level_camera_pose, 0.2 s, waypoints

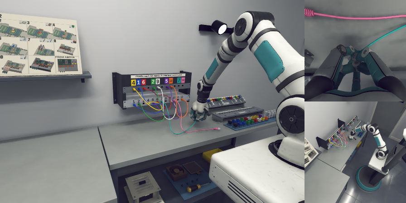R 306 404 984, -2 97 24, -77 -17 61, 6, tips 0 -1 138, -14 5 115, 6 12 138, -7 18 141, 20 7 90. Base. Camera 1308, 0 27 96, 100 -2 0
R577601496498597524423483561006t500500500i500500500m500500500r500500500l500500500 B500500500

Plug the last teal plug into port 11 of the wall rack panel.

R577594495501597522421487560002t500521477i495502492m494488491r500485494l499499503
